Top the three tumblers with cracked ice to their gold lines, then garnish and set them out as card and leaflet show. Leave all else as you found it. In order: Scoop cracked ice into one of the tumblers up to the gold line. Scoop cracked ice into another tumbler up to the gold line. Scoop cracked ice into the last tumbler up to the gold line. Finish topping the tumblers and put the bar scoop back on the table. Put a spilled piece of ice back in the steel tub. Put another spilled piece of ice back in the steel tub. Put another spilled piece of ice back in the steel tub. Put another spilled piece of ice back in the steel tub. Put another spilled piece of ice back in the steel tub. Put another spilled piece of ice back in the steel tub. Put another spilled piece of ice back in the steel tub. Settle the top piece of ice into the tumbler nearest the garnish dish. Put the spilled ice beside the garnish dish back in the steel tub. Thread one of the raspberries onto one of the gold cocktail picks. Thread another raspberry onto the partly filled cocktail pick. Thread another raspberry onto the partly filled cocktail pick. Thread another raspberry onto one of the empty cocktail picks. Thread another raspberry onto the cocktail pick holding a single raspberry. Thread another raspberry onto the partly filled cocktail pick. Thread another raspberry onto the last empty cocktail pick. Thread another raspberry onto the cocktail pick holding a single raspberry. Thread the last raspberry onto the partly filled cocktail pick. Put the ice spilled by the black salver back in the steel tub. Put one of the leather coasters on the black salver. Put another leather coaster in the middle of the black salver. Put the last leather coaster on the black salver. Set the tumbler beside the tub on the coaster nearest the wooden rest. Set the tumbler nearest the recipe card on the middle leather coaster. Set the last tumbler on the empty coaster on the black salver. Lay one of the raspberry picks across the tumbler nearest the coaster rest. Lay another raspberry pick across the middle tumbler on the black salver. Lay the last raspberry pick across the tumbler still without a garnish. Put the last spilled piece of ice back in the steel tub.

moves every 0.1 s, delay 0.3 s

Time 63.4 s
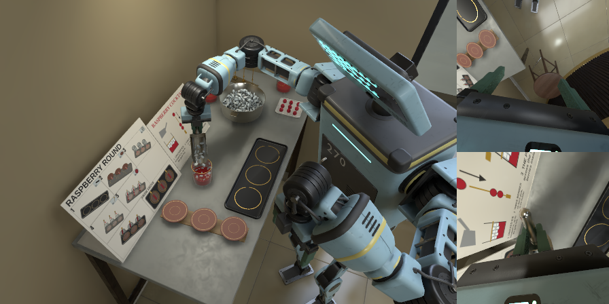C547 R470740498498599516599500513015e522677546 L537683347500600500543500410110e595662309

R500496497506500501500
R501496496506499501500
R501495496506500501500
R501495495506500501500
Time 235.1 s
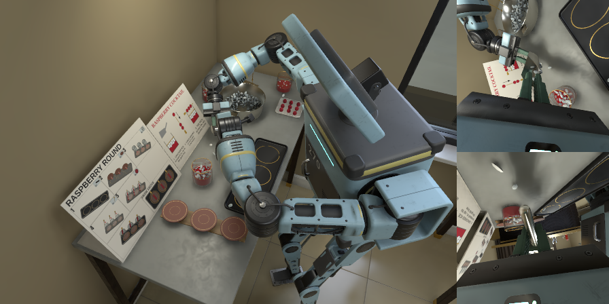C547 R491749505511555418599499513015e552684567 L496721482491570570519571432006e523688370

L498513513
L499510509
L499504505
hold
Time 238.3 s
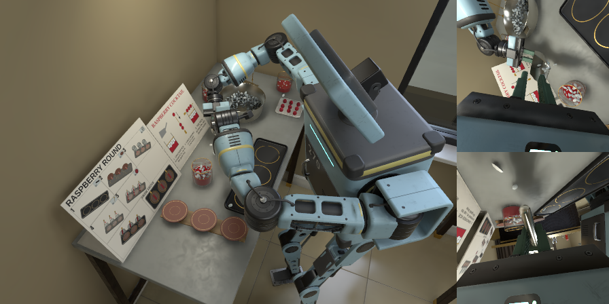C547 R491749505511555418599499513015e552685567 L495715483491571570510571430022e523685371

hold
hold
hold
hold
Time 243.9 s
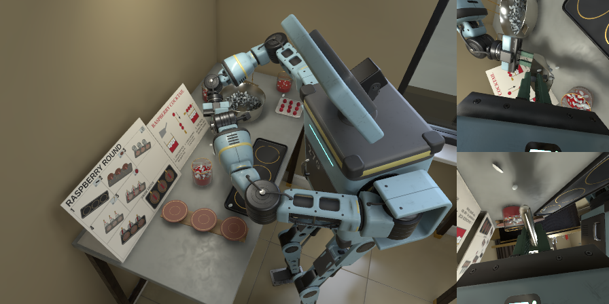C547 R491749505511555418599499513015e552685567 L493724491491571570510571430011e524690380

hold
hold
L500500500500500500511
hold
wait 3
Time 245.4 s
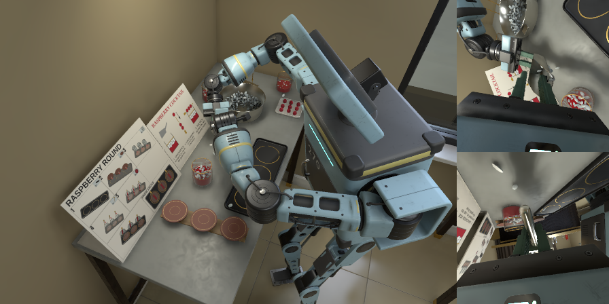C547 R491749505511555418599499513015e552685567 L493725491491571570510571430025e524690380

L502481483
L502483486
L501490492e499492491
L500496497
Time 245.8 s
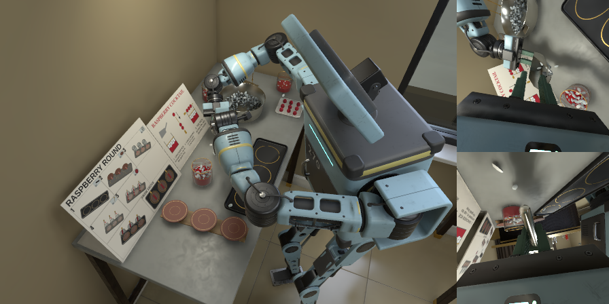C547 R491749505511555417599499513015e552685567 L494720487491571570510571430025e523688375

L500499500
hold
L500500500500500500503
L502503498501498498500
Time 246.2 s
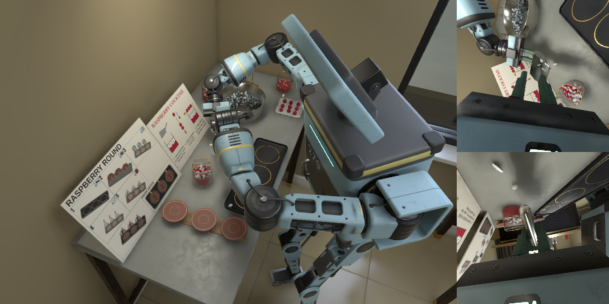C547 R491749505511555418599499513015e552685567 L494715483491571570510571430025e523685371

L504507496501496496500
L506511494501493493500
L508513492501491491500
L508515495501492492500
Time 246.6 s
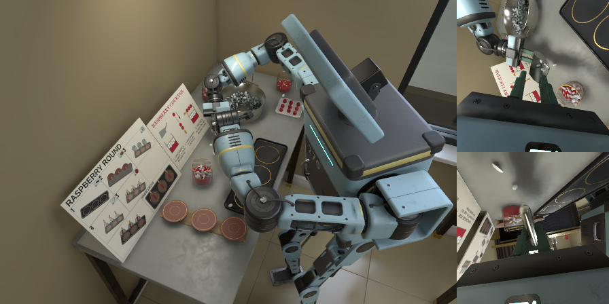C547 R491749505511555418599499513015e552685567 L495716482491570571513571431028e523685371

L505515499501494494503
L502514506500497496500
L500513511
L499511511
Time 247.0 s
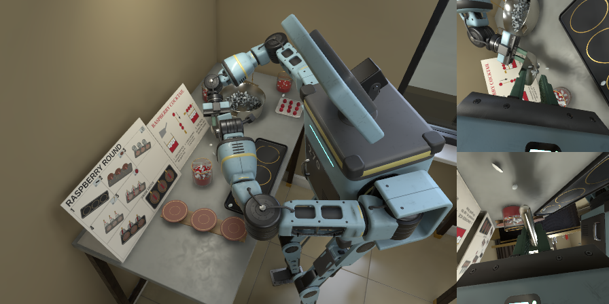C547 R491749505511555418599499513015e552685567 L498722480491570571529570434028e523688367

L499508507
L499504503
hold
L500500501
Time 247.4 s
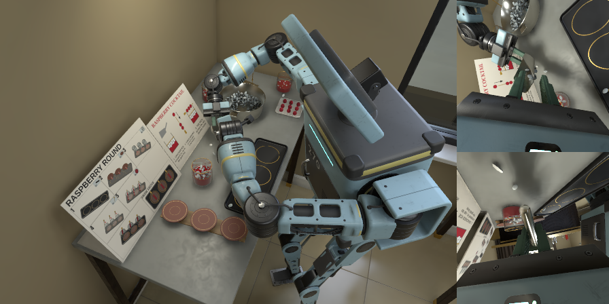C547 R491749505511555418599499513015e552685567 L498727484492571570532569435031e523692371

L500500501500499500496
L500500500
L500500500500500500496
L500500500500500500496
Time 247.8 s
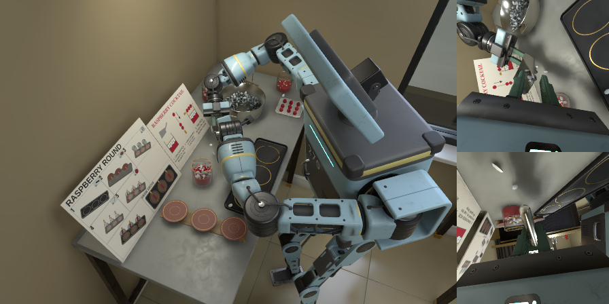C547 R491749505511555418599499513015e552685567 L498728485491571570532569435031e523692372

hold
L500500500500500500496
hold
L500500500500500500496
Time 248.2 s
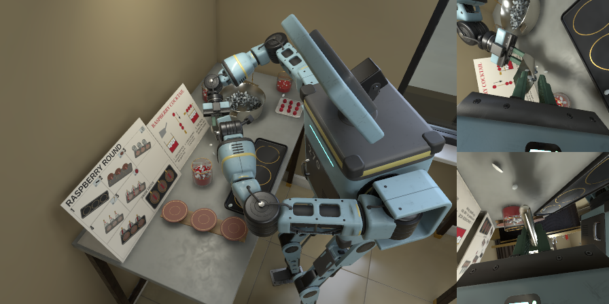C547 R491749505511555418599499513015e552685567 L498728485491571570532569435023e523692372

hold
L500500500500500500496
hold
R500500500 L500500500500500500497
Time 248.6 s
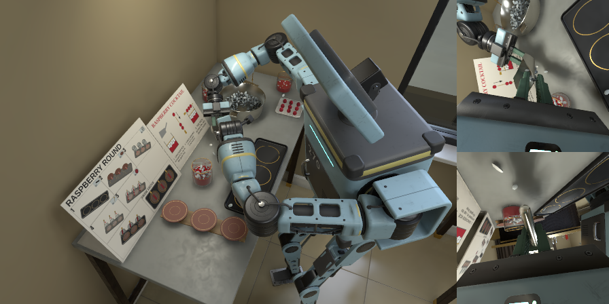C547 R491749505511555418599499513015e552685567 L498728485491571570532569435015e523692372

hold
hold
hold
hold
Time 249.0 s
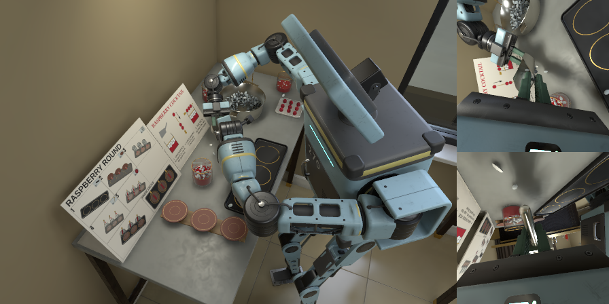C547 R491749505511555417599499513015e552685567 L498728485491571570532569435010e523692372

hold
hold
L501498498
L501496496
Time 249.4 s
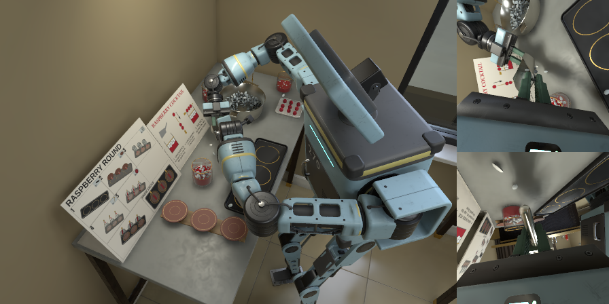C547 R491749505511555417599499513015e552685567 L498728485491571570532569435010e523692372

L501493494
L501491492500501501500
L500490492e499492492
L498490494500503502500e499491495
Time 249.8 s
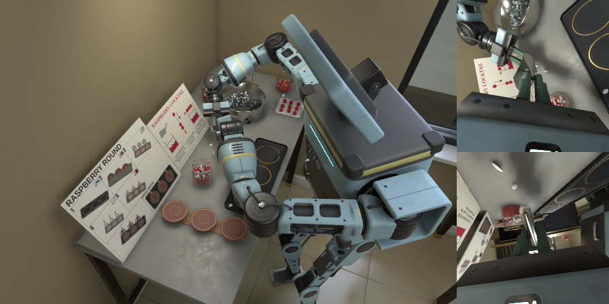C547 R492749505512555417599499513015e552685567 L498727484491571570532569435010e523692371

L495489501499506506500
L492489507499509509500
L492491512499510509500
L492497514499508508500
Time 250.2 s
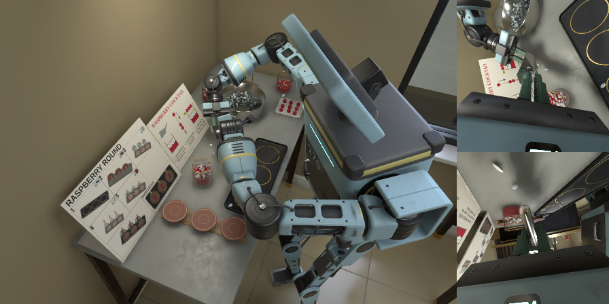C547 R491749505511555418599499513015e552685567 L498723481491571570528570434007e523689368

L495506515
L497513515500501502500
L498513513
L499510510500500500500
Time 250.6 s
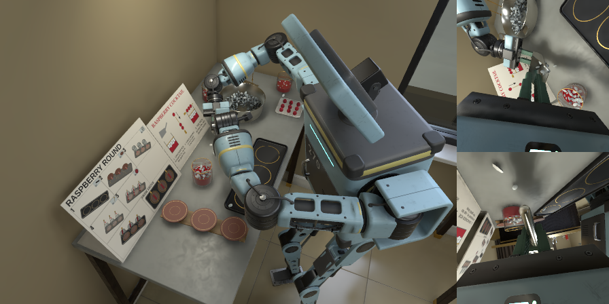C547 R491749505511555418599499513015e552685567 L494720486491571570510571430007e523687374

hold
L500501501
L500500500
hold
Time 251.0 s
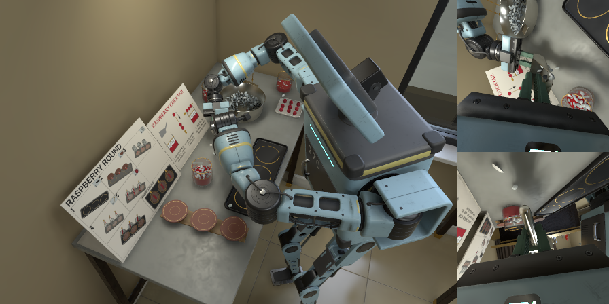C547 R491749505511555418599499513015e552685567 L493725491491571570509571430007e524690380

hold
hold
hold
hold
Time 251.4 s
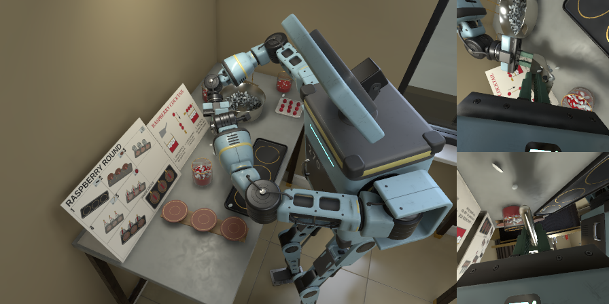C547 R491749505511555418599499513015e552685567 L493725491491571570509571430007e524690380

L500500500500500500515
hold
hold
hold
